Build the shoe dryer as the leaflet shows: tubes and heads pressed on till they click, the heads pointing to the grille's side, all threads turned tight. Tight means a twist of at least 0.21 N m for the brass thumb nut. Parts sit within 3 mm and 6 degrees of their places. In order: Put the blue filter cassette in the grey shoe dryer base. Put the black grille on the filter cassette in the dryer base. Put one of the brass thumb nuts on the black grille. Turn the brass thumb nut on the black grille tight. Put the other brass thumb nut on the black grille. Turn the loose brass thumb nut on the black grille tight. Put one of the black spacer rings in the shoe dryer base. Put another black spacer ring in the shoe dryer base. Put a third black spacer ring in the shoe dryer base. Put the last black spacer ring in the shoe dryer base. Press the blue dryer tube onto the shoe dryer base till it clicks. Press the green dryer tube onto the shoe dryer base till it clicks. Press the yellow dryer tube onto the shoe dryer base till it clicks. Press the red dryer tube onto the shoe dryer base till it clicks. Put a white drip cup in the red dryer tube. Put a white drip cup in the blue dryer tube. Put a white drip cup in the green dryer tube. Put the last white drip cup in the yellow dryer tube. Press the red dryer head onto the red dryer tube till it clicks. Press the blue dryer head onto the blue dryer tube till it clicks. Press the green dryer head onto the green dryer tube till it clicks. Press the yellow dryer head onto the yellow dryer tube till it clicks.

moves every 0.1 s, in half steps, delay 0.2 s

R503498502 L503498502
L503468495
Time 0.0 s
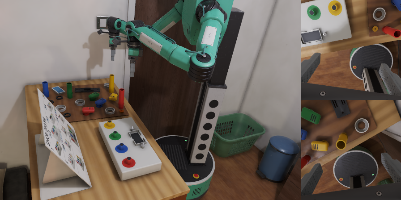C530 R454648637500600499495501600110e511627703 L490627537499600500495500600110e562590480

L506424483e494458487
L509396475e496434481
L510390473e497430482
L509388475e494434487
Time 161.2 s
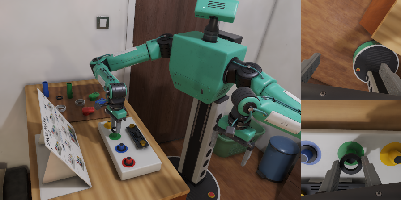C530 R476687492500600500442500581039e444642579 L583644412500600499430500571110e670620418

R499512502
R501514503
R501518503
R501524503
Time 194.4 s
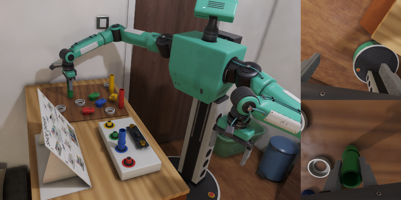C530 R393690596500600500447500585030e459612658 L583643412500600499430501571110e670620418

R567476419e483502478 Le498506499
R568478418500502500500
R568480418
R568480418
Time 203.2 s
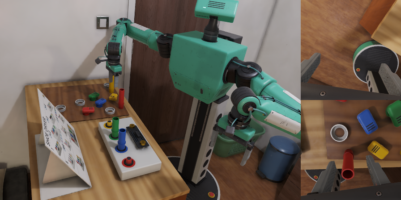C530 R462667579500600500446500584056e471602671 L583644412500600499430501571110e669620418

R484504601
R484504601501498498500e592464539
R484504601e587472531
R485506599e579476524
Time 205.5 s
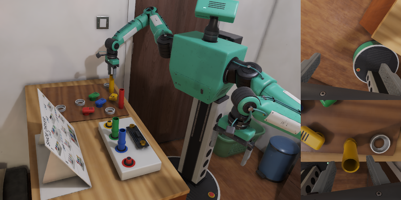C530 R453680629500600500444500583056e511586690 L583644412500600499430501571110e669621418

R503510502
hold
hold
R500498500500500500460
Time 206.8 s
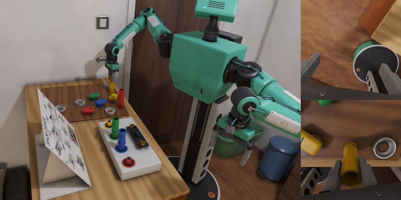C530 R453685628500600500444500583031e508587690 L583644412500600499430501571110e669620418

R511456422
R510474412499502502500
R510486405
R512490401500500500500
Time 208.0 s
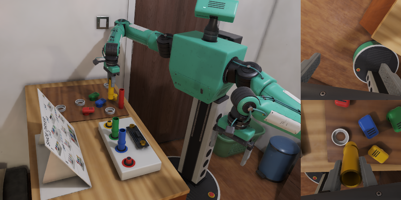C530 R460667571500600500445500583031e463607664 L583644412500600499430501571110e669620418

R513490400
R512488399
R512488399
R513490400
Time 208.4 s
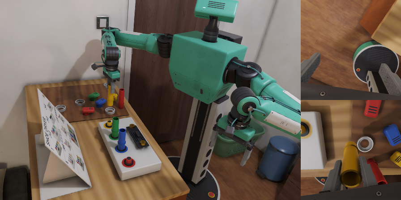C530 R462665548500600500445500584031e447616640 L583644412500600499430501571110e669621418

R514492403
R512494409
R508504427e491510416
R506514449e495506447
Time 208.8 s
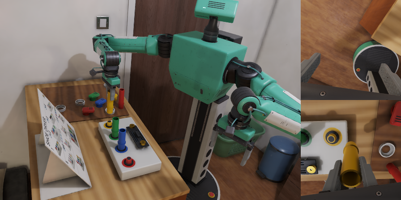C530 R465663526500600501445500584031e439621614 L583644412500600499430501571110e669621418

R503512476
hold
R502498504
hold
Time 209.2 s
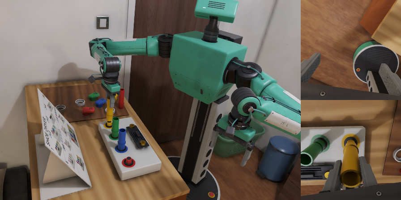C530 R466665513500600500445500584031e438622601 L583644412500600499430501571110e670620418

R499500502
R496504502
R493508503
R496510502
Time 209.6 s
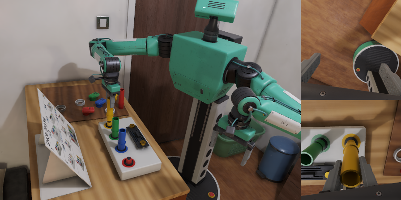C530 R466665513500600500445500584031e438622601 L583644412500600499430501571110e670620418

R499512502
R501514503
R501516503
R501522503
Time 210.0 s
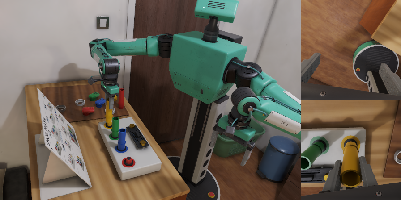C530 R465668513500600500445500584031e438624602 L583644412500600499430501571110e670620418

R501532503
R502540501
R502548501
R503552502
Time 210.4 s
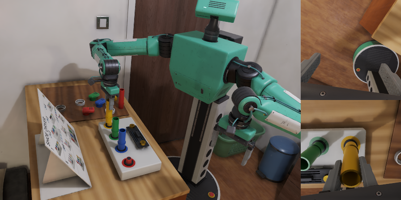C530 R465668514500600500445500584031e438624602 L584643412500600499430500571110e669620418

R505550503
R505554503
R505556503
R497502501500500500500 L496500500
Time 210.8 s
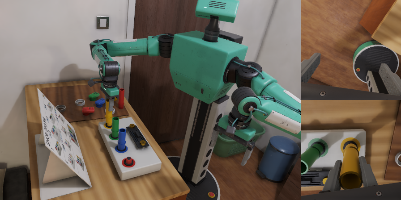C530 R465670513499600500445499584030e438625602 L583644412500600499430500571110e669621418

R496502500
hold
hold
hold
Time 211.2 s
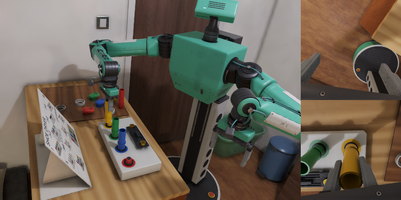C530 R464670512499600500445500584030e438625601 L583644412500600500430500571110e669621418

R505496508498500499500
R504490509496500500500
R506484509
R509482508
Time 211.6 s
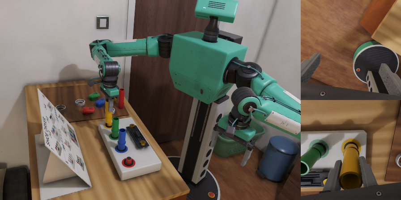C530 R464670513499600499445500584030e438625602 L583644412500600499430501571110e670621418

R507486507
R504492505
hold
hold
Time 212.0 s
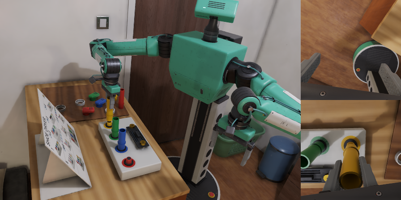C530 R466667514498600497445502584030e438624604 L583644412500600499430501571110e670620418

hold
hold
hold
R500500504
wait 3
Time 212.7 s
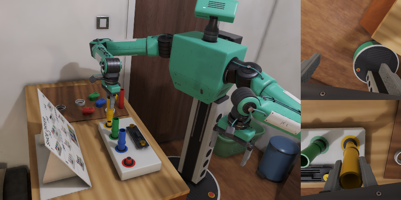C530 R466667515498600497445501584030e438624604 L583644412500600499430501571110e670620418

R501502498
R500508496
R502510497
R502512501
R501514503
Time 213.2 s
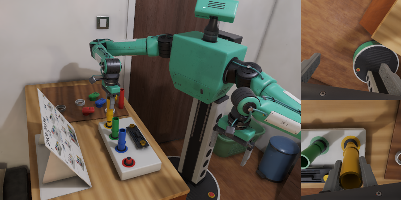C530 R466668514499600497445501584030e438624603 L583644412500600499430501571110e670620418

R501516503
R501518503
R502520501498500499500
R502520501
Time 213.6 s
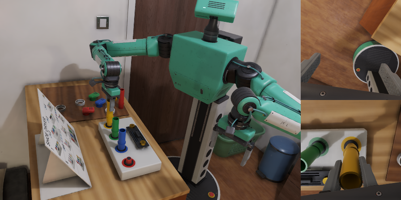C530 R466671514498600497445501584030e439626604 L583644412500600499430501571110e670620418

R501520503
R501518503
R501524503
R502528501
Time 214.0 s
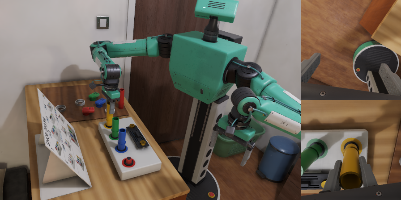C530 R466675514498600497445502584030e439627604 L583644412500600499430501571110e670620418

R503530502
hold
hold
R503516502
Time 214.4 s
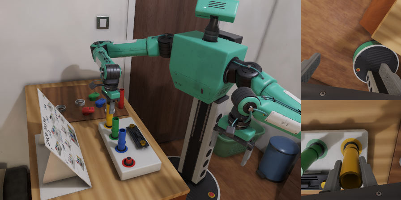C530 R465675514498600497446502584030e439628604 L583644412500600499430500571110e669620418

R503504502
R503498502
R503494502
hold
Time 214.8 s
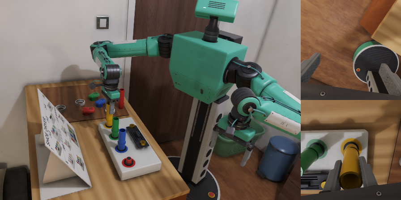C530 R465675514498600497446502584030e439628604 L583644412500600499430501571110e669621418

hold
hold
hold
R503494502501500498518
hold
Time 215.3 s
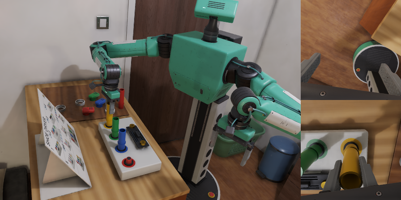C530 R465675514498600497446502584030e439628604 L583644412500600499430501571110e670620418

hold
hold
R499500502
R499500502
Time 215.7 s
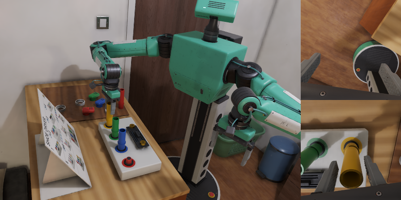C530 R466674514499600497446502584048e439627604 L583644412500600499430501571110e670620418

hold
hold
R501470503503500499500e495482492
R501442506506500499500
R500426507504500498500
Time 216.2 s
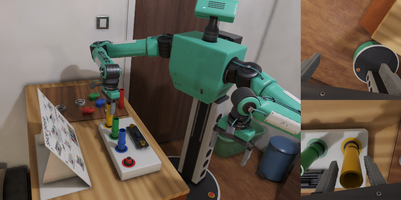C530 R466675514499600497446502584048e439628604 L583644412500600499430501571110e670620418

R499430516
R495450537
R493478564500502500508
R491496586500504500500
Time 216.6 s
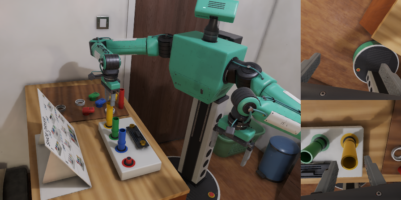C530 R466661515500600500446500584048e438621603 L583644412500600499430500571110e670620418

R488506599
R488514601500502500500
R491522601501504498500
R491524601501504498500
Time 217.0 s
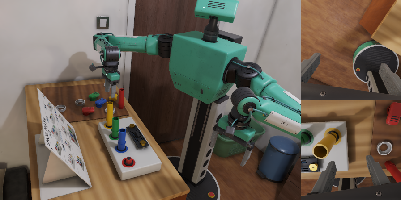C530 R463659532500600499447501585056e441618622 L583644412500600499430500571110e670620418

R491524598500504500500
R491524598500504500500
R491524598
R491524593500504500500
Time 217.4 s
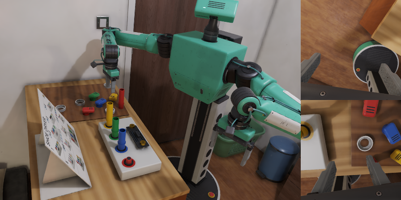C530 R461664554500600499449501586056e451614647 L583644412500600499430501571110e670620418

R491522589
R492518573501504498500
R496512552
R498506529
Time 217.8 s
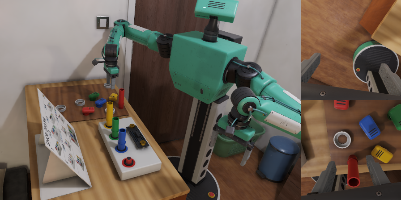C530 R458669575500600499452501588056e467605667 L583644412500600499430501571110e669621418

hold
hold
hold
hold
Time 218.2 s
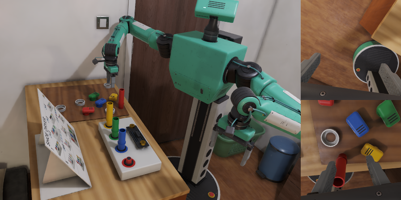C530 R457671582501600499453501588056e473601672 L583644412500600499430501571110e669621418

hold
R503498499
hold
hold
hold
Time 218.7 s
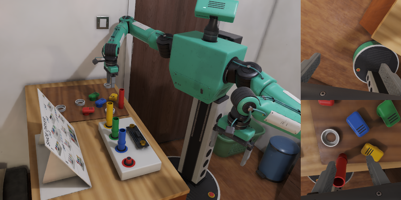C530 R458671582501600500453501588056e473601672 L583644412500600499430501571110e669621418

B497503500
B491513499
B483525498
B478532497
B479530498
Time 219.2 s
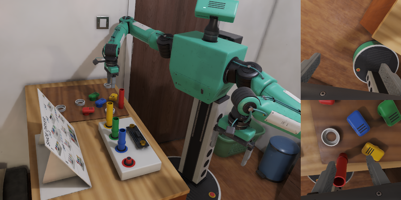C530 R459672582501600499453501588056e475601672 L584644412501600499430501571110e672621418

B486520499
hold
hold
hold
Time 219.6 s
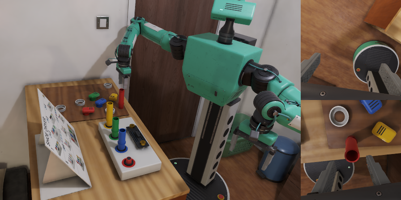C530 R477670579500600500453500588056e490601670 L601644409499600499430500572110e686620415

hold
hold
hold
hold
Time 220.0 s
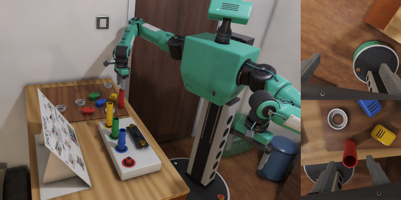C530 R473672580501600499453501588056e490601670 L597644409501600499430501572110e685621414

hold
hold
hold
R504540500
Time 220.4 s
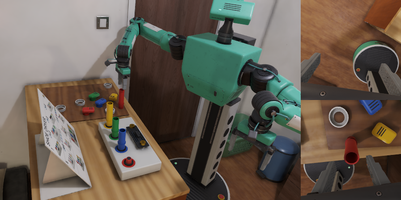C530 R475671579500600500453501588056e490601670 L599644409500600499430500572110e685621415

R506578501
R503574502
R502546501
R502524501
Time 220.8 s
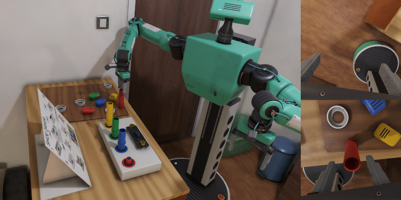C530 R475680579501600500453501588056e488602668 L599644409500600499430501572110e685621415

R502510501
hold
R502498501
R502498501500500500460
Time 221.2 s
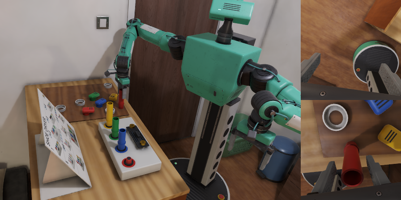C530 R475687579501600500453500588056e487603667 L599644409500600499430501572110e685621415

R502498501500500500460
R502498501500500500460
R502498501500500500465
hold
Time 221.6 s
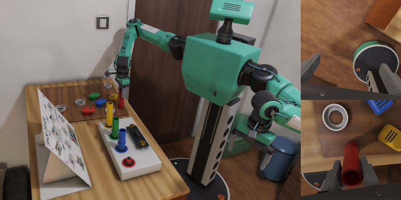C530 R475687579501600500453500588032e487603667 L599644409500600499430501572110e685621415

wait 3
R506478494
R515458483
R529458461
R543466439499502502500
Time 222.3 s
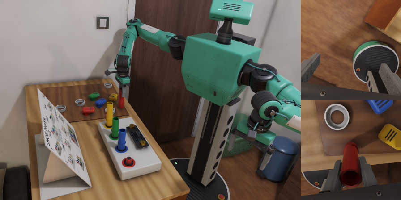C530 R476684578501600500453501588031e487603667 L599644409500600499430501572110e685621415

R548468424
R549470418
R549470415500500500500
R544468414500502500500e434546388
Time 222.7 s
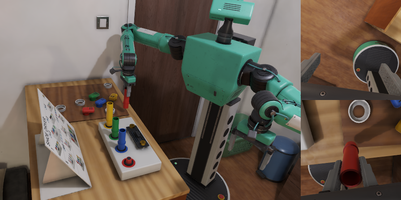C530 R485676564500600499454501589031e478610659 L599644409500600499430501572110e685621415

R541468412500502500500e439540379
R539470408e446536372
R535472406499502502500e455528368
R531472406
